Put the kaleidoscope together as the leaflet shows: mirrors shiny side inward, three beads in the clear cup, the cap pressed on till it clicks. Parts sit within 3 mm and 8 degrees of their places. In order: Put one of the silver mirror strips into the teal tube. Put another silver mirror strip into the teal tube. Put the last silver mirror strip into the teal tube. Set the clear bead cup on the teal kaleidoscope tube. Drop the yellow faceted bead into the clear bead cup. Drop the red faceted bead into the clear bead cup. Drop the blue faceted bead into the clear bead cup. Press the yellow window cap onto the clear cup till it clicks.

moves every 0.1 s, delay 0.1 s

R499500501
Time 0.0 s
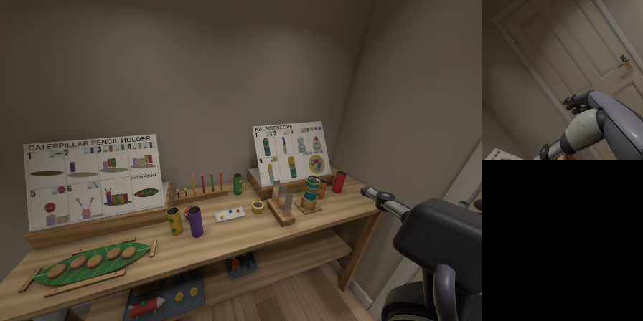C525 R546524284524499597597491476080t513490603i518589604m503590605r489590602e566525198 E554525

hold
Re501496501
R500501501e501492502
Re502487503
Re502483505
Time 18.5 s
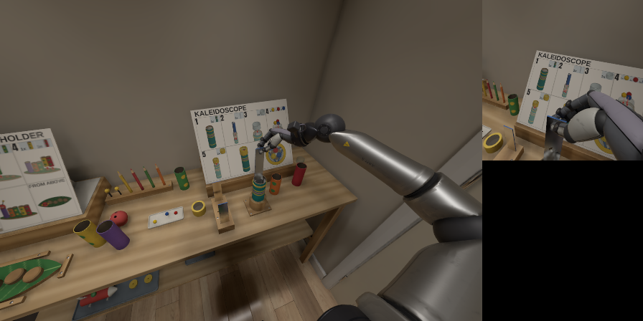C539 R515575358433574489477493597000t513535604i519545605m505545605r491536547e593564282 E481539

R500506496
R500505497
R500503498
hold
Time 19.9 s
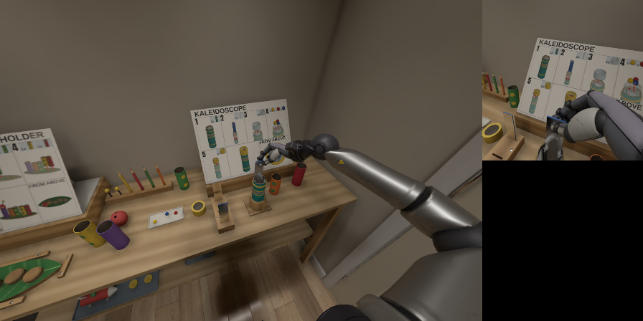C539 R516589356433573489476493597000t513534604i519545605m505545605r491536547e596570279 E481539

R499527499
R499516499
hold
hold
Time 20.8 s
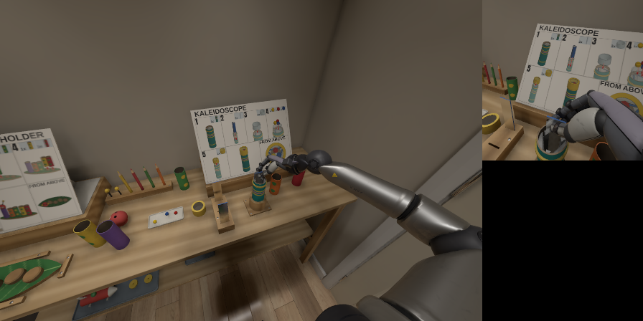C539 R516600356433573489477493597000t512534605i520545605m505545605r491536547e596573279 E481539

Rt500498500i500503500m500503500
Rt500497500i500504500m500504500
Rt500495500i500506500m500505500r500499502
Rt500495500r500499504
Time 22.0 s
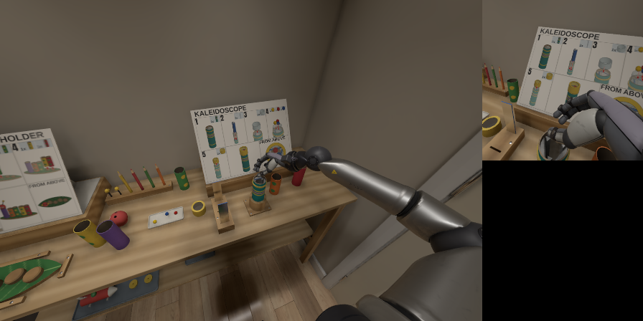C539 R513597356433573488476493597015t512525605i520554605m505553605r491534555e595571280 E481539

R446506503496496500500
R446510503496496500500
R451510502497497500500
R461508501498498500500
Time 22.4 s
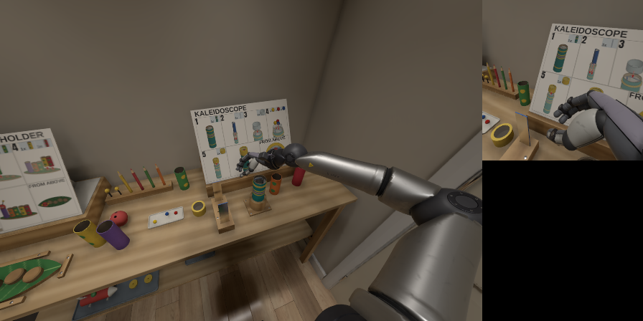C539 R497599357434573482472498596018t512524605i520555605m505554605r491534555e587561289 E481539

R471506500498498500500
R481504500
hold
hold
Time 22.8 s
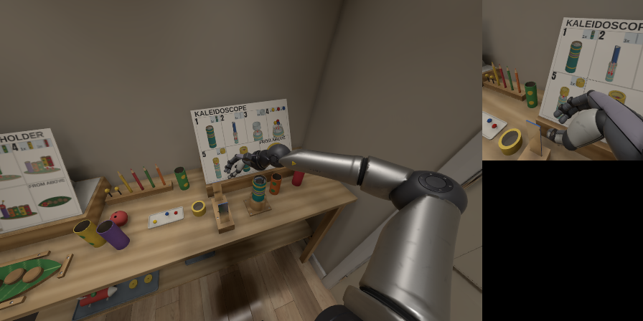C539 R488601358434573479470500595018t512524605i520555605m505554605r491534555e580557296 E481539

R498499499
R499499499
hold
R498500499
R493503497500501500500
R487507495
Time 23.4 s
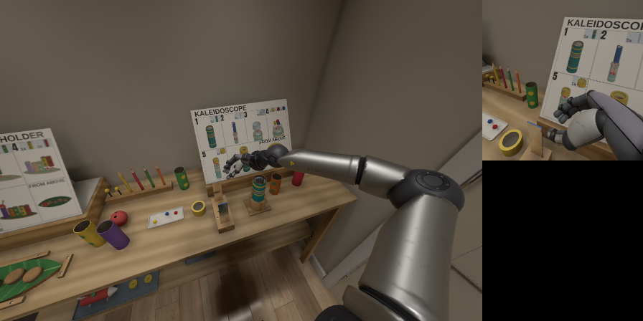C539 R487601358434572479470500595018t512524605i520555605m505554605r491534555e579556297 E481539

R480511493
R478514492500501500500
R480514493e479482508
R484514495e481483506
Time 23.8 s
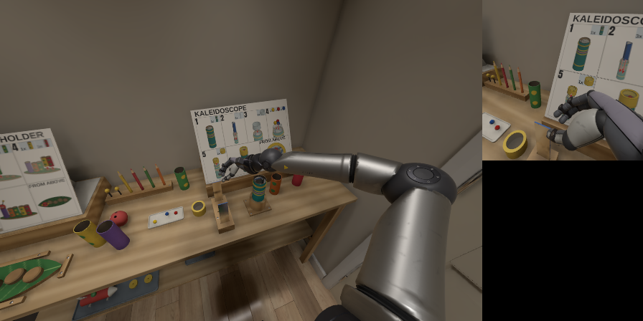C539 R482604356434572480471500596018t512524605i520555605m505554605r491534555e575554299 E481539

R488512496e483487505
R492511497e487491504
R495507497e492495503
Re496497501
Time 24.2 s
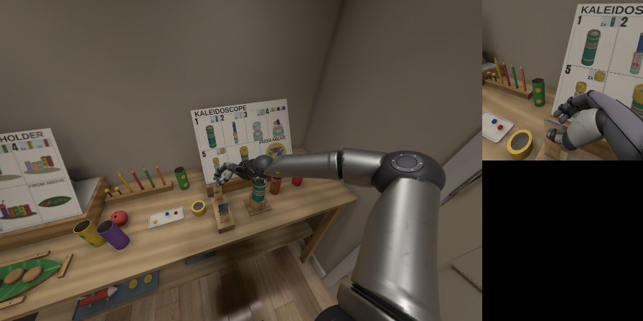C539 R477608355434572480471500596018t512524605i520555605m505554605r491534555e569549301 E481539

hold
R499500499t500505500i500495500m500497500
Rt500506500m500496500
Ri500494500m500496500
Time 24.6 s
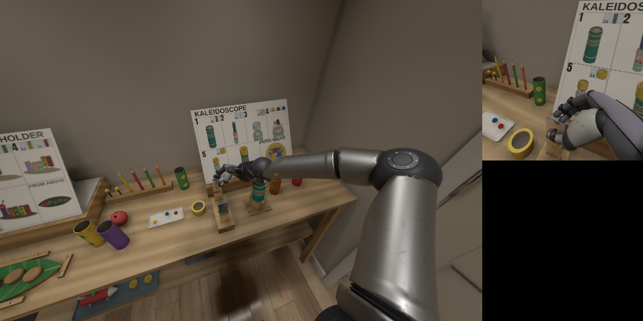C539 R477610355434572480471500596016t512525605i520554606m505554605r491534555e568548301 E481539

Rt500505500i500494500m500496500
Rt500505500i500494500m500496500
Rt500505500i500494499m500496500
Rt500505500m500496500
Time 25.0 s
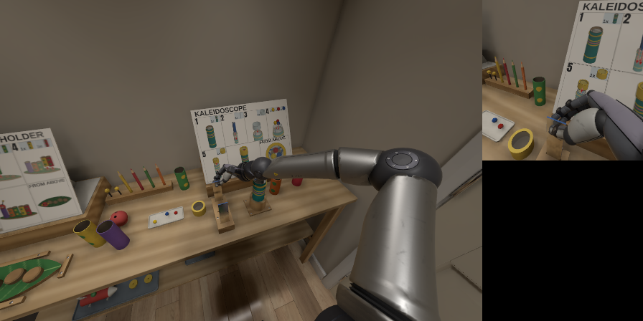C539 R477610355434572480471500596003t512531605i520546606m505549605r491534555e568548301 E481539

Rt500500499i500498499m500496500
Rt500500499m500496500
Rt501507498i499497499m500499499
Rt501513497i499495499m500499499r500501498
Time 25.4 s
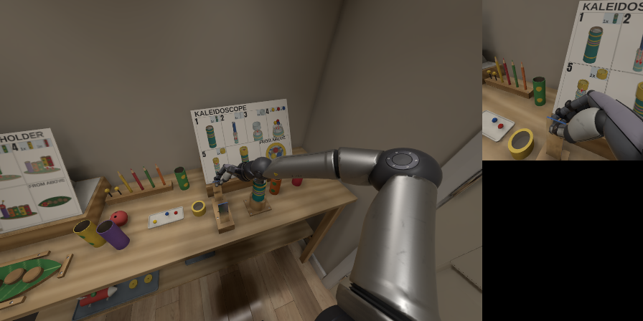C539 R477610355434572480471500596000t512531605i520544605m505544605r491534555e568548301 E481539

Rt502515495i498494498m500498498r500500497
Rt501513495i498493497m500496497
Rr500500498
Rt501512496r500500498
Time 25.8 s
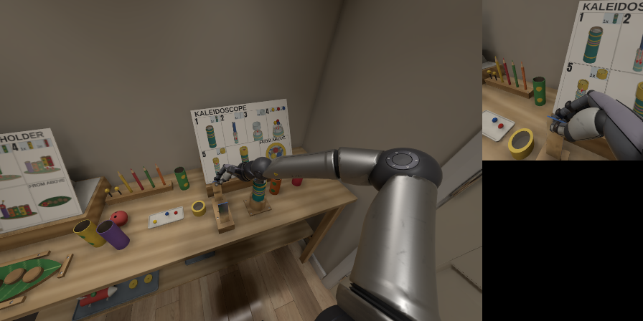C539 R477610355434572480471500596000t512534605i520544606m505545605r491534552e568548301 E481539

Rr500500498
hold
Rr500501498
hold
Re502502500
Rr500501498e506509501
Re509516502
Re512522502
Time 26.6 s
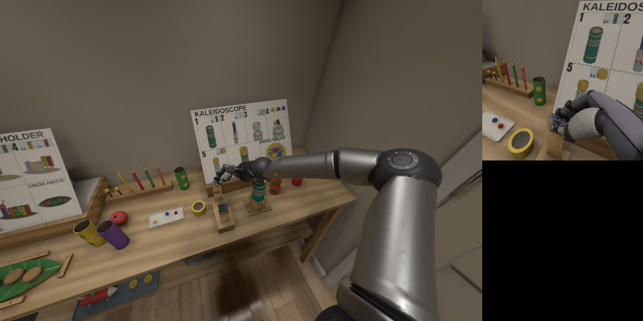C539 R477610355434572480471500596000t512534605i520544606m505545604r491535548e568549302 E481539

Re513525502
R499497500e513524501
R499488500e510515499
R500476500500501500500
